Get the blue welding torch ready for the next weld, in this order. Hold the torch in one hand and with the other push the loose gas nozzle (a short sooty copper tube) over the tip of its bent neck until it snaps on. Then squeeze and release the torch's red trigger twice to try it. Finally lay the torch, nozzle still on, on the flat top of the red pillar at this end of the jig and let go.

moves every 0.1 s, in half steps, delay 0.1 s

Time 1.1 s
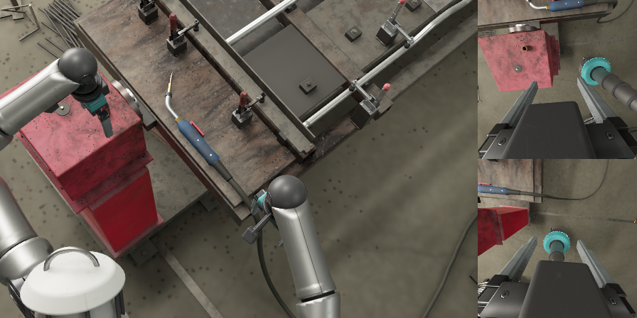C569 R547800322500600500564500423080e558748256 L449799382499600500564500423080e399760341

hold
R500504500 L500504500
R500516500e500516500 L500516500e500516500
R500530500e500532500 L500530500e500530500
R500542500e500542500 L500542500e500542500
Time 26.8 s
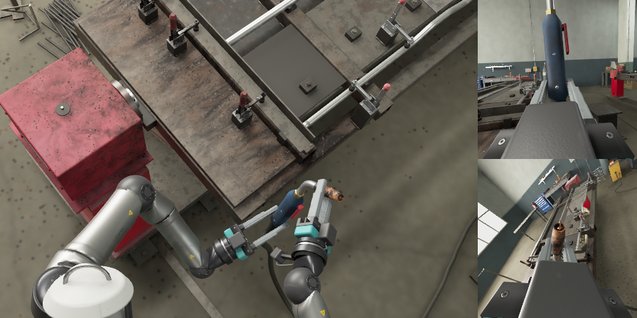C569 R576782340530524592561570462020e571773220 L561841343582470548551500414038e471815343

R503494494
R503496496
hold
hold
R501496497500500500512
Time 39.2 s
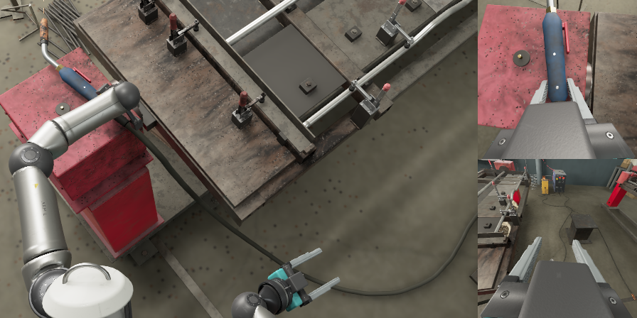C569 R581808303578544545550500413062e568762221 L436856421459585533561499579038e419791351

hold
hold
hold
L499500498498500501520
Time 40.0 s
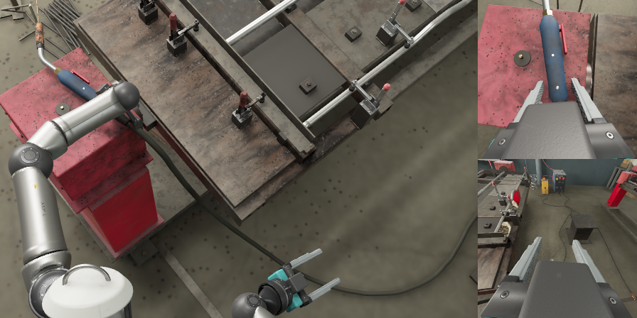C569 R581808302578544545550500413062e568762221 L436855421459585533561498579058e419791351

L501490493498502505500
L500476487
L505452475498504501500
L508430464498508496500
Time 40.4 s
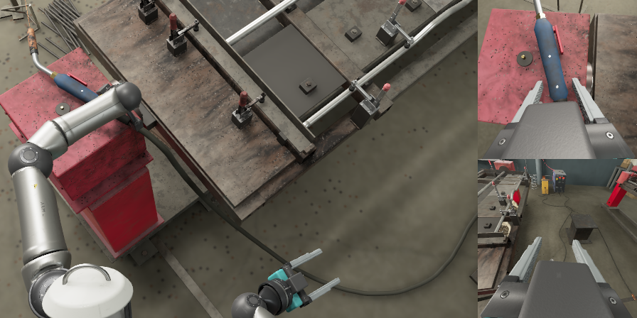C569 R581808302578544545550500413062e568762221 L436853420457584533562500579058e418790351

L510416459495514494500
L511414460492520493500
L510430468492518493500
L506452477495512494500
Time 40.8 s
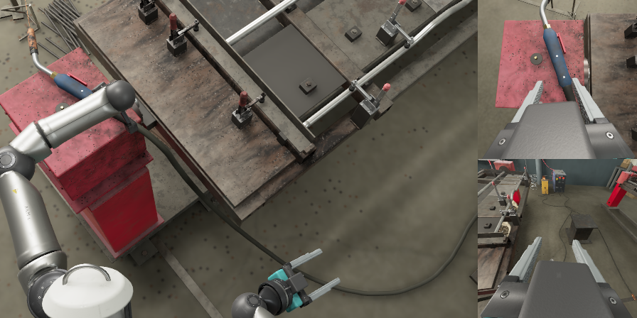C569 R581808302578544545550500413062e568762221 L439838412463587534568500573058e409787347

L502476487496506497500
hold
hold
L501500502500500500500
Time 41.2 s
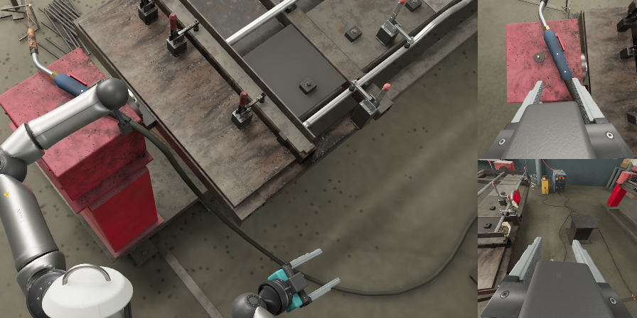C569 R581808302578544545550500413062e568762221 L440830408469589534574500567058e407786346

L500500500
hold
hold
L500500500
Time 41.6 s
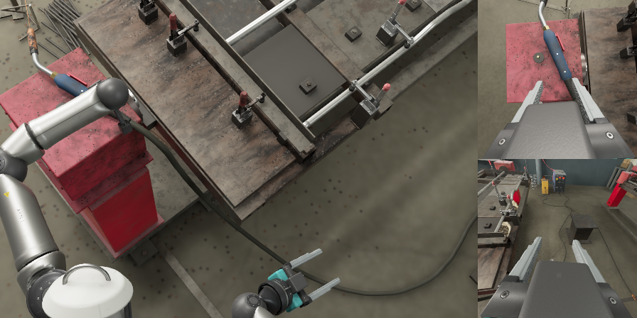C569 R581808302578544545550500413062e568762221 L440830408469589534574500567058e407786346

hold
hold
hold
hold
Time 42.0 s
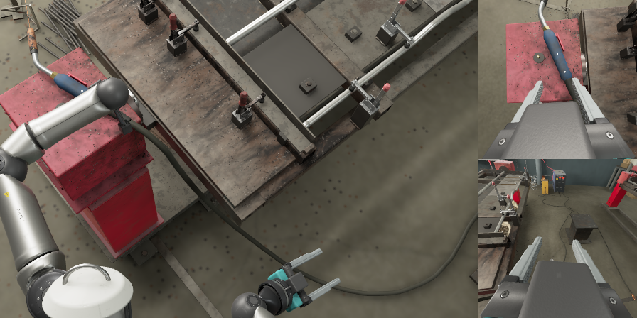C569 R581808302578544545550500413062e568762221 L440830408469589534574500567058e407786346

hold
hold
hold
hold
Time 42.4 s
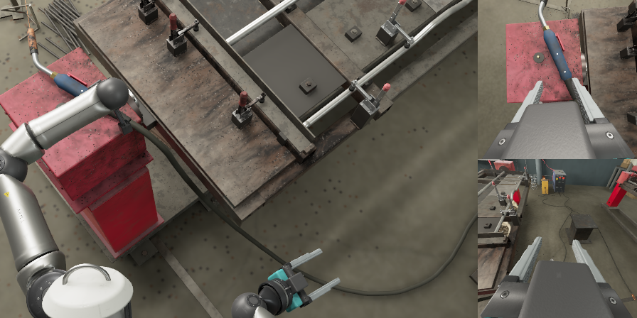C569 R581808302578544545550500413062e568762221 L440830408469589534574500567058e407786346

done
